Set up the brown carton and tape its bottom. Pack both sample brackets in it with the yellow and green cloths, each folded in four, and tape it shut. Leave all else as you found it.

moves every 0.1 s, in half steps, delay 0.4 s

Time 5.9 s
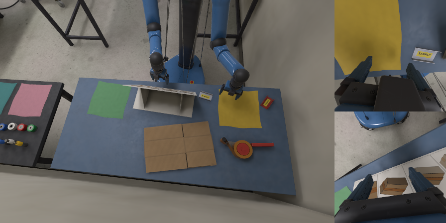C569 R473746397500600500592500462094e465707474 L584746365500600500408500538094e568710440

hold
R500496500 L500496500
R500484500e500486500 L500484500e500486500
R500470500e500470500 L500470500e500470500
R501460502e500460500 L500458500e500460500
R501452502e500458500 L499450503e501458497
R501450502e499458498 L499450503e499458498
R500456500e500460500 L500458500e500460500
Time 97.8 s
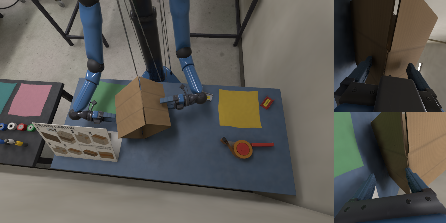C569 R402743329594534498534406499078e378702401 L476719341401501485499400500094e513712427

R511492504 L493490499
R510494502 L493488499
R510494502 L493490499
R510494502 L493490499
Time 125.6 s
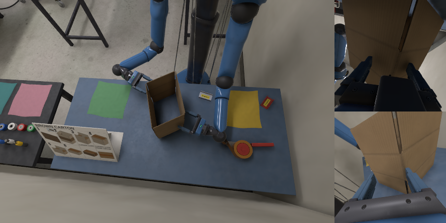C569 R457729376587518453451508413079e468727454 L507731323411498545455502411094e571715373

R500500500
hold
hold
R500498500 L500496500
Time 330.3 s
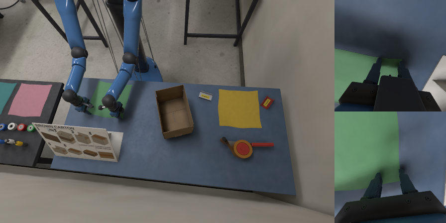C569 R345766353503600499483500401045e341711433 L402766343497600500483500401045e427713419

L500510500
hold
L500508500
L500508500501500502503
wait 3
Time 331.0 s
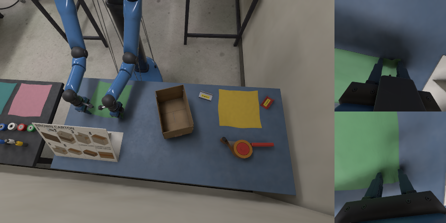C569 R345766353503600499483500401041e341711433 L402766343497600500483500401039e427713419

L501510502500500500497
hold
hold
L500508500
hold
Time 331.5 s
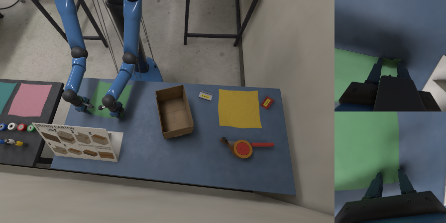C569 R345766353503600499483500401041e341711433 L402766343497600501483500401041e427713418

L500510500
hold
L500510500500500500503
hold
L500508500
hold
L500510500501500502497
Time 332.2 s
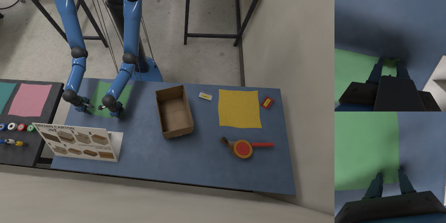C569 R345766353503600499483500401041e341711433 L402766343497600500483500401039e427713419

hold
hold
L500508500500500500509
hold
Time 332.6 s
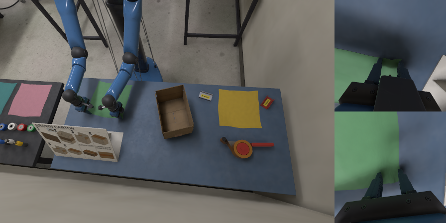C569 R345766353503600499483500401041e341711433 L402766343497600500483500401042e427713419

L500510500
hold
hold
hold
hold
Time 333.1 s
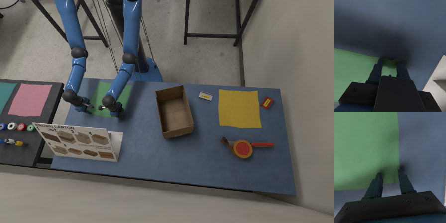C569 R345766353503600499483500401041e341711433 L402766343497600500483500401039e427713419

hold
L501508502
hold
L501510502
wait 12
R500504500500500500495 L501510502500500500495
hold
R499506498
hold
hold
L500510500
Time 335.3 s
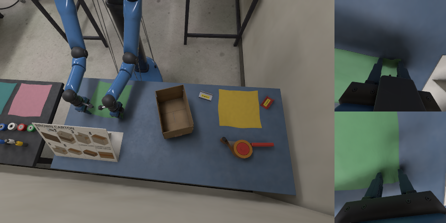C569 R345766353503600499483500401041e341711433 L402766343497600500483500402040e427713419

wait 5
L500508500
hold
R500508500500500500497 L500510500
R500506500500500500490
R500506500500500500490
R499506498500500500490
R499506498500500500505
